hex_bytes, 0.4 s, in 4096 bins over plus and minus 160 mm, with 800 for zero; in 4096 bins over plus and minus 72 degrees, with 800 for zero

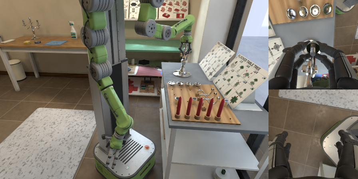R -149 808 639, -38 92 -13, -14 8 99, 126, tips 18 -74 147, 18 74 147, -18 74 147, -18 -74 147. L 422 407 1342, 0 100 -1, -97 0 24, 5, tips 19 10 145, 18 -11 145, -18 -10 146, -18 11 145. Base. Camera 1379, 0 49 87, 100 1 0

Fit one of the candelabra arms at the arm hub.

8008057FC80080080000080080080080080080080080080080080080076385E7DB8057FF856FFF800800800800800800800800800800800800800800800
